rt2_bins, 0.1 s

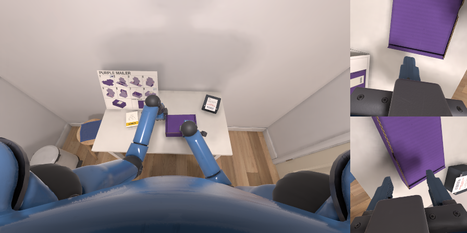R 442 -59 943, 42 -4 -91, 90 -9 42, 66. L 523 93 940, 16 -17 -97, -99 -5 -15, 0. Base. Camera 83 10 1700, 51 1 -86, 3 -100 1

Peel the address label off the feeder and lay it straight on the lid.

0 128 128 128 128 128 128 77 128 128 128 128 128 128 255 129 127 128
